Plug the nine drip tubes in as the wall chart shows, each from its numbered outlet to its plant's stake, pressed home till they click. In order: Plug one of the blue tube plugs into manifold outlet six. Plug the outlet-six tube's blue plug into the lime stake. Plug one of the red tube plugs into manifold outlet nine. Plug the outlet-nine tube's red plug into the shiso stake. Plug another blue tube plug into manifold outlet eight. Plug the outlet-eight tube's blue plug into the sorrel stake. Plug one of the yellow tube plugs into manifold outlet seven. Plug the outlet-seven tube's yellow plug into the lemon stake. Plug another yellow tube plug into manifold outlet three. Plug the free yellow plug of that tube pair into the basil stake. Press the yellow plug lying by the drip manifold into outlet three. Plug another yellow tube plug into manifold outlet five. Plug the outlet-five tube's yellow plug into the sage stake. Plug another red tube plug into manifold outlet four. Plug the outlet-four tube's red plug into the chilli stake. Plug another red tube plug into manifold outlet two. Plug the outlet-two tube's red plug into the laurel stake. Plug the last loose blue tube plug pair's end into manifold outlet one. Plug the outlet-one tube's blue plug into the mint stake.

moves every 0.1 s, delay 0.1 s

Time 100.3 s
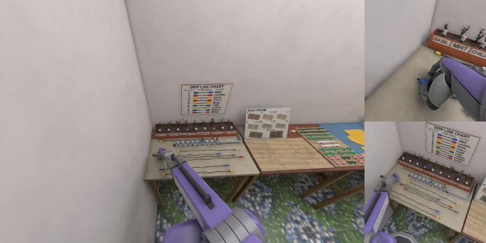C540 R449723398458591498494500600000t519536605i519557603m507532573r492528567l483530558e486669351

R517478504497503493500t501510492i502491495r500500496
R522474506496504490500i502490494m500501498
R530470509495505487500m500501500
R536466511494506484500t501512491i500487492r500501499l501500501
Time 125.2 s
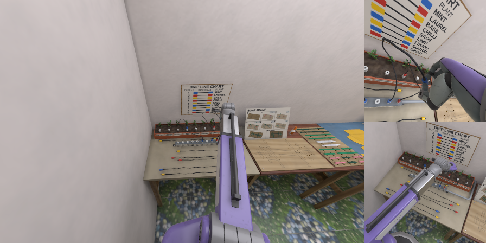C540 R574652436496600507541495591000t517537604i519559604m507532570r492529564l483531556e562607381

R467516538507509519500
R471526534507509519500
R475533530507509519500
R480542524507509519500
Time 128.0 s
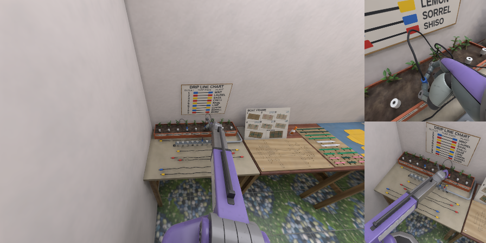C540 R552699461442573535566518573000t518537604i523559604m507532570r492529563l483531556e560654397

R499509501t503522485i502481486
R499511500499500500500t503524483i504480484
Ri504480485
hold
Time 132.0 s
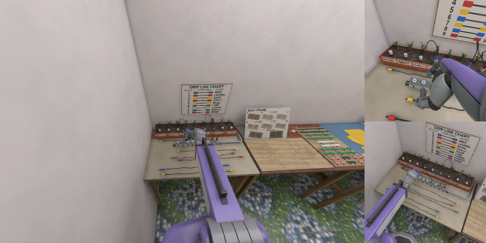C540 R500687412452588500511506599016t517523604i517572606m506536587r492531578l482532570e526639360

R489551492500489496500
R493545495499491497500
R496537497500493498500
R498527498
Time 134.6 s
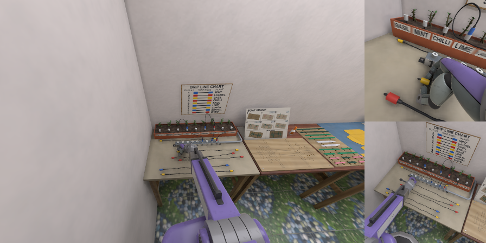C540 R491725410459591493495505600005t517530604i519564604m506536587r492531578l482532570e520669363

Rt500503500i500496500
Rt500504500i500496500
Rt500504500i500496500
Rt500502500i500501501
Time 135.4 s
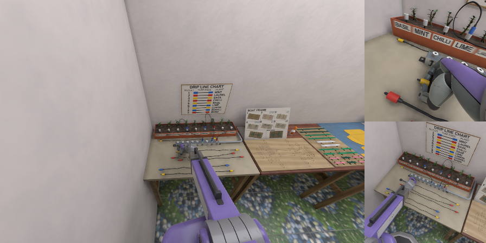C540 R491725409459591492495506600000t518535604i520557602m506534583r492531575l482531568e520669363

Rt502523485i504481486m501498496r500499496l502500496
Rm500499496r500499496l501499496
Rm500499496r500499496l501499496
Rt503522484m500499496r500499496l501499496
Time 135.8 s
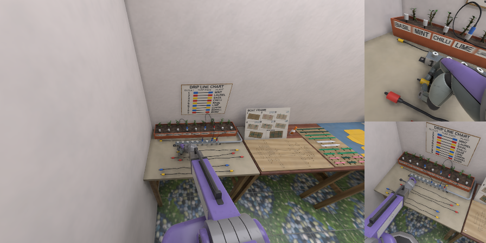C540 R491725409459591492495506600000t518536604i519557603m507533579r492530572l483530563e520669363

Ri505480485m500499496r500499496
R500498500m500499496r500499496
R500493500m500499496r500499496l500501499
R500488500t501521484i504482486m500500497r500500496l500501499
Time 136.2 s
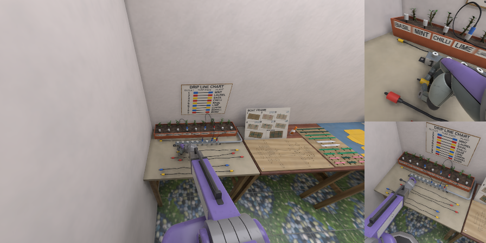C540 R491725409459591492495506600000t519536605i519557603m507532574r492528568l484529559e520669363

R501485500t501516488i503485490m500500497r500500496l500501499
R501481500500500498500t500512491i502489493m500500497r499500496l500501498
R501476500500500495500t501510493i502490495m500500497
R501468500501500491500i501490494m500501498r499501498
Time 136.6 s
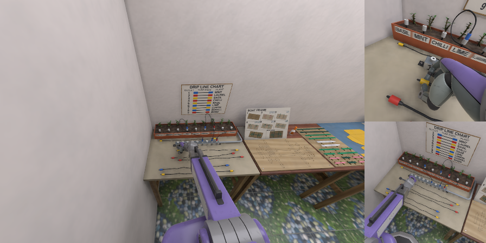C540 R491717409461592492495506600000t518536605i522558604m507532570r492528564l483531556e519662362

R501462500501499488500t501510492
R502453501501499485500
R505446502501499482500t502513491i500487492m500500501l501500501
R508441503502500480500t502515489i501485490
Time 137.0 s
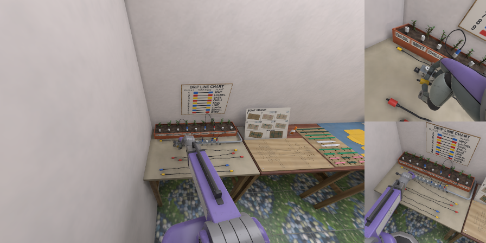C540 R492703410476597493495506600000t517536605i521558604m507532569r492529564l483531556e515651362

R512439505502500479500t503517487i502483488
R516441507502499479500t503519485i504482487
R522444509501499479500t503521484i504480485
R530450511501499479500t503522482i504480484
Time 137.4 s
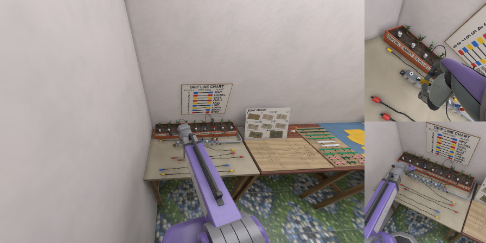C540 R498681412503600496496505600000t518536605i519557603m507532570r492529564l483531556e508630362

R538456513501499479500i505480484
R546466516502499479500
R550475517502499479500
R554486519502499478500
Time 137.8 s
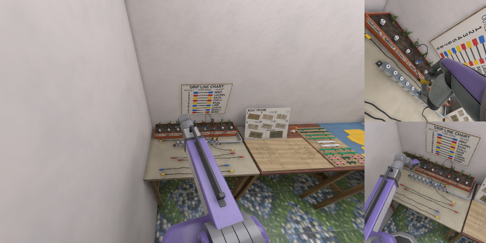C540 R514665417530595498496504600000t518536605i519557603m507532570r492529564l483531556e509617366

R555495519501499478500
R556505520501499478500
R555514519502499479500
R552525518502499479500
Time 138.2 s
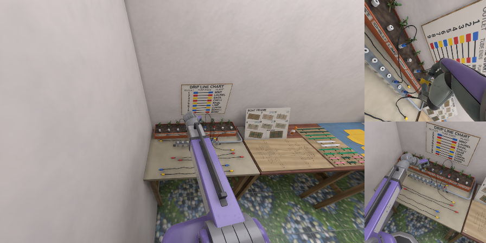C540 R535663425555584499496503600000t518536605i519557603m507532570r492529564l483531556e515618372

R547535516502499479500
R538546513502499478500
R529553510502499478500
R520558506502499479500
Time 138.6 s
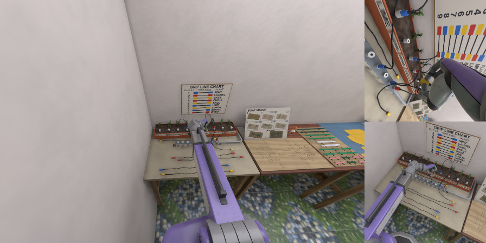C540 R554679431578562502496502600000t518536605i519557603m507532570r492529564l483531556e521641378

R513559504501499481500
R507555502501499483500
R503546501501499487500
R501535499501499492500
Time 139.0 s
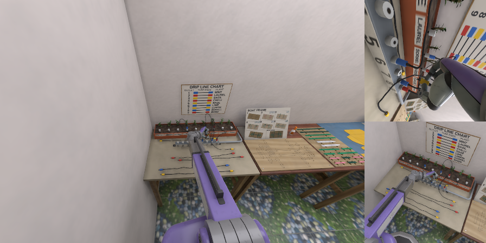C540 R558697432589545503496501600000t518536605i519557603m507532570r492529564l483531556e519660379

R501525499500499496500
R501514499
Rt502518485i504483489m500500499
Rt502514488i503487492r500500498l500500499
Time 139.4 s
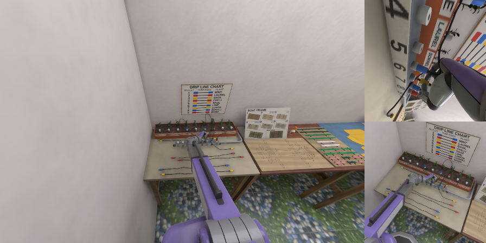C540 R558706432592540504495501600000t518536605i519557603m507532570r492529564l483531556e518672379

Rt501510491i502491495
Rl501500500
Ri502490494l501500501
hold
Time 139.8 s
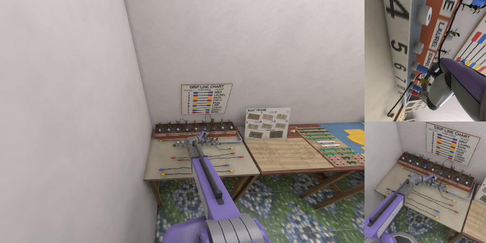C540 R558706432592540504495501600000t519537604i520558604m507532569r492529563l483531555e518672379

hold
hold
hold
hold
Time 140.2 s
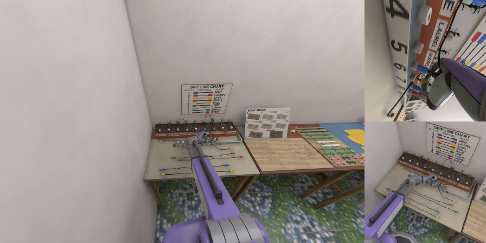C540 R558706432592540504495501600000t519536604i519558604m507532569r492529563l483531555e518672379

hold
hold
R500500498500500497500
R499500497499500495500
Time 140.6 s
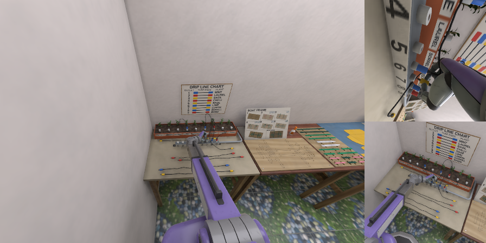C540 R558706432592540504495501600000t519536604i519558604m507532569r492529563l483531555e518672379

R499502498499500495500
R500504499
R501506500t500510493i502489494m500500501r499500500l501500502
R501507499
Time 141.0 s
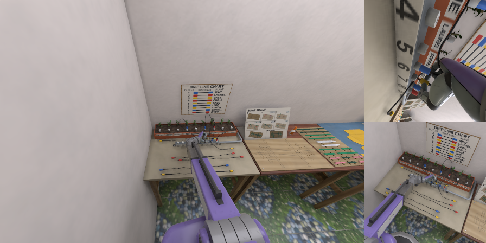C540 R558707432594535504495502600000t519536604i520558604m507532569r492529563l483531555e517675379

R502507499
R502508499t501512491i498487492r500500499
R503508498t503514490i498485490
R503508498t504516489i499483488
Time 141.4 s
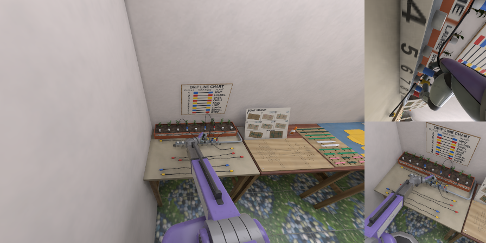C540 R558709432594535504495502600000t515537604i522558604m507532570r492529564l483531556e517677380

R503508499t505518487i503481485
R502508499t505520485i504479483
R502507499t506521483i505478482
hold
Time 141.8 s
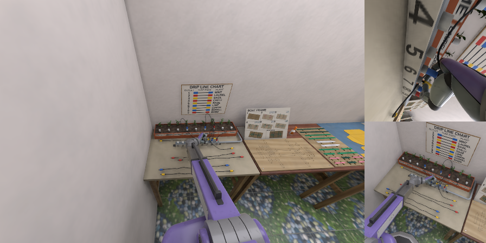C540 R558711432594535504495502600000t515537604i519559605m507532570r492529564l483531556e517678380

Ri505479482
hold
hold
hold
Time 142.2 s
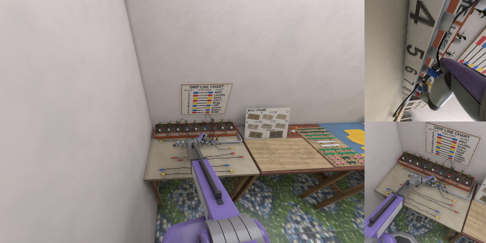C540 R558711432594535504495502600000t516537604i519558605m507532570r492529564l483531556e517679380

hold
hold
hold
hold
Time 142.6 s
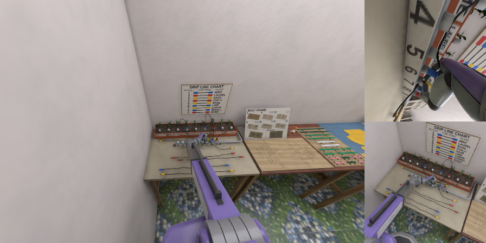C540 R558711432594535504495502600000t516537604i519558605m507532570r492529564l483531556e517679380

R501500499
R501495499
R502492499
R502491500
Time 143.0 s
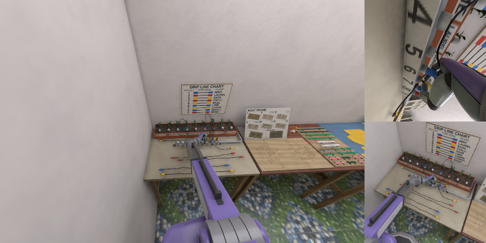C540 R558710432593535504495502600000t518537605i519558604m507532570r492529564l483531556e517678380

R501494500t503518485i504483487m500500499l501500500
Rt502514488i503487492r500500498l500500499
Rt501511491i502491496
Rl501500500
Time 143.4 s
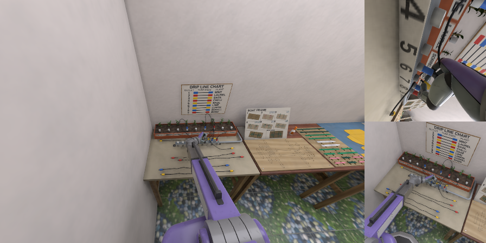C540 R558708432594535504495502600000t519536606i519557603m507532569r492529563l483531555e517676380

Rl501500501
Rt500510492i499490494
hold
hold
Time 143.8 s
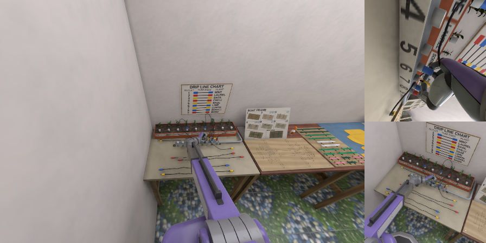C540 R558708432594535504495502600000t519537605i522558604m507532569r492529563l483531555e517676380

hold
hold
hold
hold
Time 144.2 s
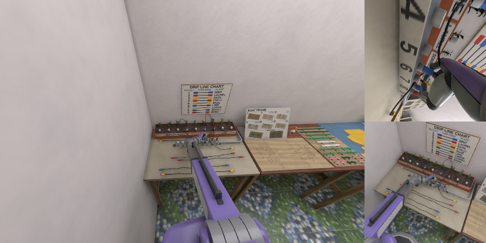C540 R558708432594535504495502600000t519537605i522557604m507532569r492529563l483531555e517676380

hold
hold
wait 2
R501496499
R501492499
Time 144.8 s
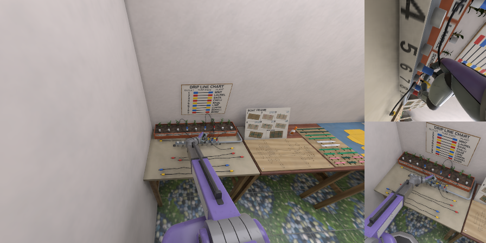C540 R558708432594535504495502600000t519537605i522557604m507532569r492529563l483531555e517676380

R501489499
R501488498
R501486497
R500483496
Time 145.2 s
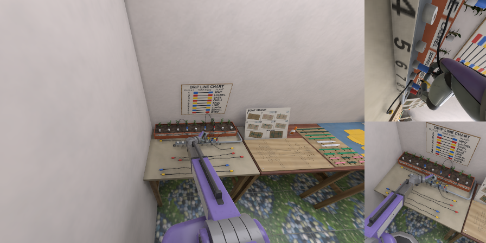C540 R558705432594535504495502600000t519536605i522558604m507532569r492529563l483531555e517673379

R500481493500500501500
R499479489500501503500
R497480482500501507500
R493482476500501510500
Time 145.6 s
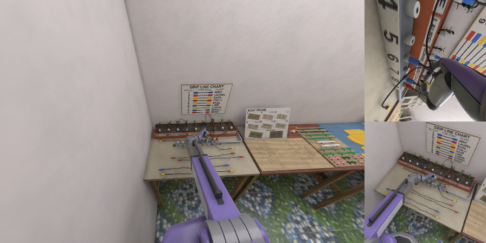C540 R558698429593536503495503600000t519536605i522558604m507532569r492529563l483531555e518667376

R485488469500501514500
R475494466501502516500t501511492i500488492m500500501r499500500l501500502
R463501467501502519500t502513490i501486490
R454505472500502520500t502516488i502484488
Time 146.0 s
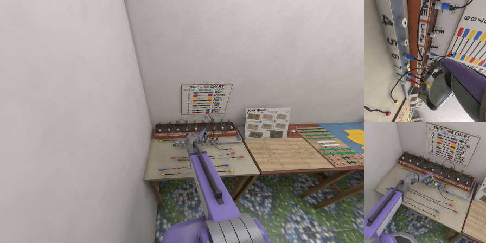C540 R552694419586552502496501600000t519536605i521558604m507532569r492529563l483531555e516657366

R448507478500502522500t502518486i504483488
R446509484500503522500t502521484i505482486
R444510489500503523500t502523482i505480484
R443511493500502523500
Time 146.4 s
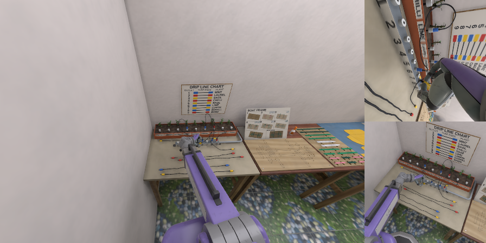C540 R530698409566575501499500600000t520536605i519557604m507532570r492528564l483531556e505651357

R443513497500502523500t502523480
R443515499500502523500
R446519500500502523500i505482486
R448523500500502523500
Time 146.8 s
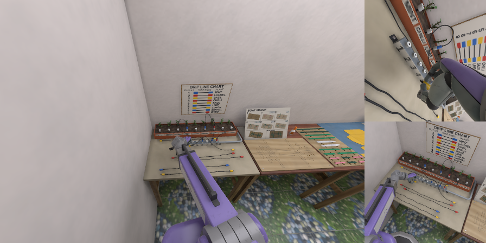C540 R510702408545589500502499600000t520535607i519556603m507532570r492528564l483531556e499650357

R457528501500501521500t501524478i504483488
R465531501500501518500t501520485i504485488
R478530501500501512500
R488522501
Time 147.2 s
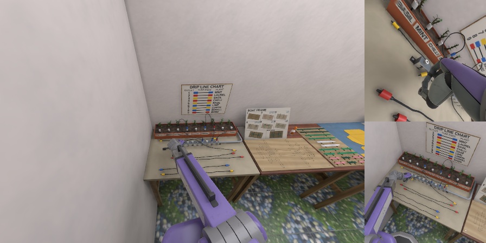C540 R491714408518598499504500600000t521542602i520550600m507532570r492528564l483531556e493658358

R496511500500500503500t501521484i504484487
R499503500i504484486
Rt501521483
R501499500t501519484i504486487m500500499r500500498l500500499
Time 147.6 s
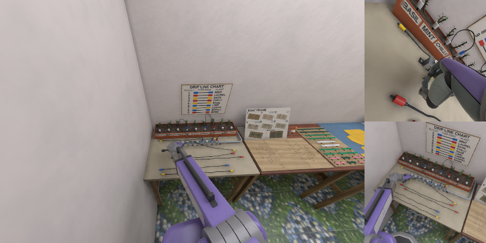C540 R488719408515599499505500600000t520542603i520550601m507532570r492528564l483531556e493660359

R502496499497496503500t500514488i503490490m500500502r500500501l500500502
R503492500494491507500t499506494i501497496m500500506r500500503l500500506
R505489501491487510500t498496500i499508502m500501512r500501509l500500509
R506488502490486512500t497489502i498513504m499502510l500501508
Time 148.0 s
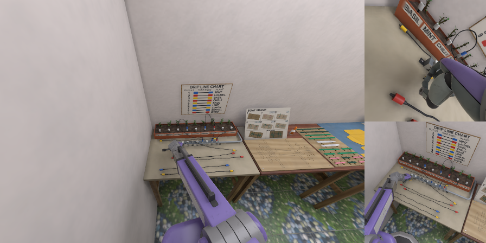C540 R489718408511599496499504600000t520542603i520551600m507532572r492528565l482531558e496658360

R508488502490486512500t498488502i498515505l500501506
R509489502490486512500t499487501i498514503m500501504r500501503
R510491502490486512500t499489501i498512501m500501503r500501503l500501502
R511492502490486512500t499490501i499511500m500501503r499501503l500501502
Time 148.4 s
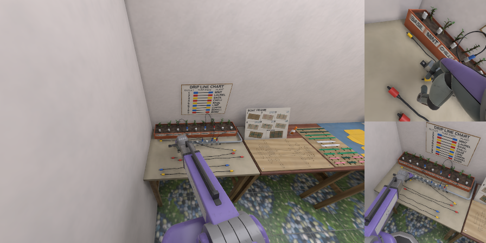C540 R490714408498599484480515597006t517530604i518567604m506534582r492530573l482531566e507653366

R512492502493489510500t499491502i499510500m500501502r499501503l500501502
R513493502496493506500t499490503i498509504m500502503l500501504
R510495501498497503500t499490506i499507508r500501502
Rt499489512i499509513l501500501
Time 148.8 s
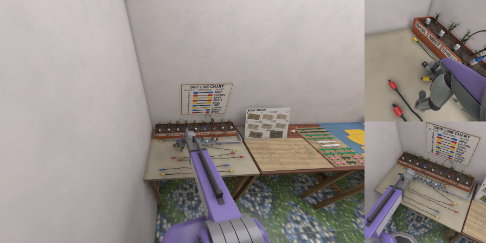C540 R494711409489596474463520591026t516517607i516580606m506535586r491531577l482532569e517651373

Rt499491513i499510513l501500501
Rt501491509i500509508
Rt502494504l500500501
Rt502495502i500502500
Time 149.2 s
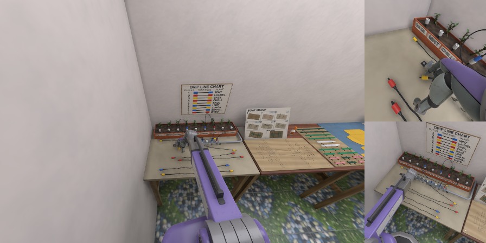C540 R495710409488596473462521590047t515503621i515594621m506536587r491532579l482532570e518651374

hold
R501501500t499499500
R502506503t498500499
R503512505
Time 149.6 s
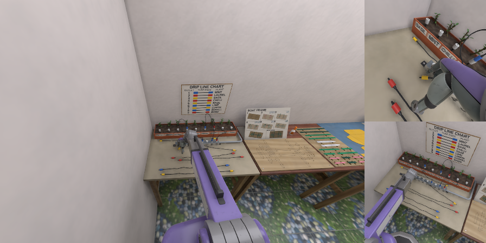C540 R495710409488596473462521590051t517500622i515595621m506536587r491532579l482532570e518651374

R503515505t499500500
R502514504
R501511502
R501508499
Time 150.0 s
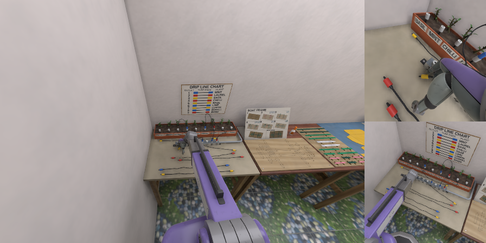C540 R496716411488596473462521590051t515500622i515595621m506536587r491532579l482532570e519656376

R501505494
R501502490
R500500487
R500499487
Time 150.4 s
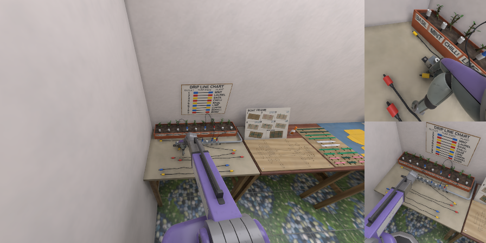C540 R496718409488596473462521590051t515500622i515595621m506536587r491532579l482532570e519658375

R500499487
R501500487
R501500487
R501498488
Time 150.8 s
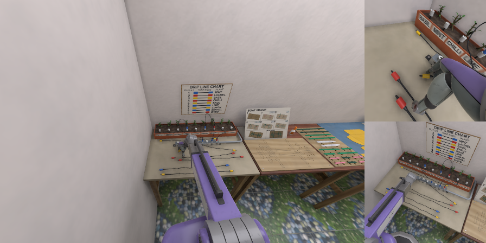C540 R496718405488596474463520590051t515500622i515595621m506536587r491532579l482532570e519658370

R501491493
R500487498500501501500t500502500i500498501
R500490504501505505500t500506500i500494501m500500499r500499498l501500500
R499497507502508509500t500500499i500499500r500500499
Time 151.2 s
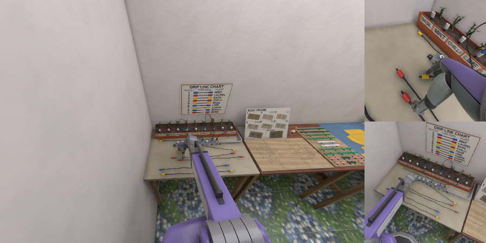C540 R496716402488596474463520591050t515500622i515594621m506536587r491532579l482532570e519656367

R499503508503510511500t500502500i500498500
R498504508504510511500t500503497i500497496l500500501
R498503507504509511500t500508490i500492491m500500501
R499502506503509510500t500510486i500491486
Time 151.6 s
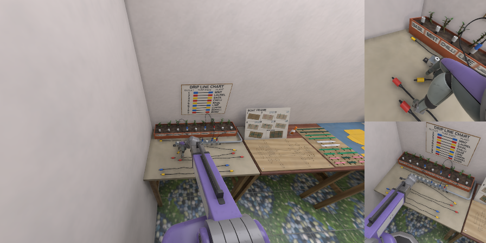C540 R495716405473594479472513595044t515504621i515590621m506536586r491532578l482532570e522658366

R500502506503507508500t501510488i502490487
R500502504502505506500t501510492i502490492
R500501502501503503500t501510496i501494497
Rt500508498i501493497m500499498r500499498l501500499
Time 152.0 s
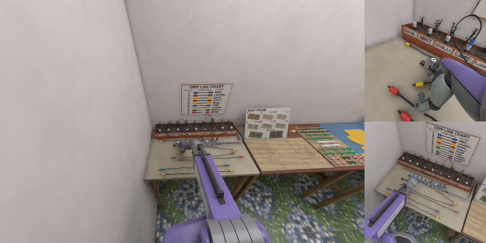C540 R494717408461591486480507598025t516517607i516577606m506536587r491532578l482532571e524662365

Rt500500499i500499500m500500499r500500499l501501500
Rt500500499i500498500
Rt501505498i501494498m500500499r500500499l500501500
Rt500499500i500500501m500500501r500499500
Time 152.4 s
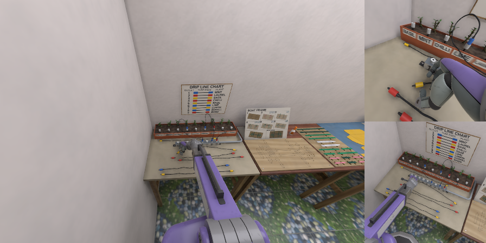C540 R494717408460591486481506598017t516522605i517573605m506536586r491532578l482532570e524662364

Rt501500500i500501501l500500501
R501498500501496501500t500498500
R501497500501490501500
R502497501501485501500
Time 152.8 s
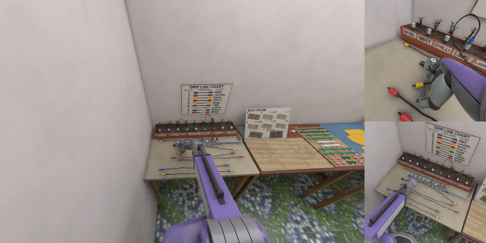C540 R494717408460591486480506598016t517523604i517572606m506536587r491531578l482532570e525662365

R502498501501483501500r500500499
R503498501502482502500
R502499500502482502500
R502499500502482501500
